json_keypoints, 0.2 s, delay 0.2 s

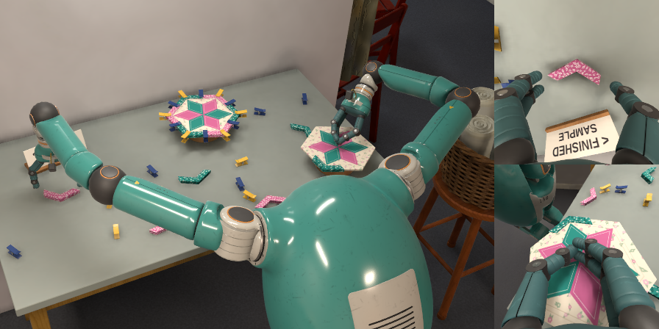R 412 -266 900, -42 71 -57, 90 42 -13, 0, tips 0 -6 145, 12 2 146, -12 2 146. L 616 533 851, -1 -1 -100, 28 96 -1, 102, tips 0 60 145, 12 -59 146, -12 -59 146. Base. Camera -827 734 2182, 65 -36 -67, -45 -89 5
{"right": {"points": [461.9, -350.9, 968.1, 403.0, -270.0, 901.1, 420.9, -261.6, 898.5], "thumb": [0.0, -6.5, 144.9], "index": [11.5, 2.0, 146.0], "middle": [-11.5, 1.8, 145.9]}, "left": {"points": [616.7, 533.7, 970.7, 632.6, 591.3, 850.1, 598.6, 474.2, 851.3], "thumb": [0.0, 60.3, 145.3], "index": [11.5, -58.8, 146.4], "middle": [-11.5, -58.8, 146.3]}, "base": [0.0, 0.0, 0.000]}

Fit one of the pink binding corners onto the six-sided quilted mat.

{"right": {"thumb": [0.0, -5.4, 143.9], "index": [11.5, 1.9, 145.6], "middle": [-11.5, 1.9, 145.6]}, "left": {"points": [616.9, 534.9, 951.1, 632.3, 592.7, 830.5, 599.3, 475.4, 831.7], "thumb": [0.0, 59.7, 145.3], "index": [11.5, -59.1, 146.3], "middle": [-11.5, -58.9, 146.2]}, "base": [-0.1, -0.1, 0.000]}
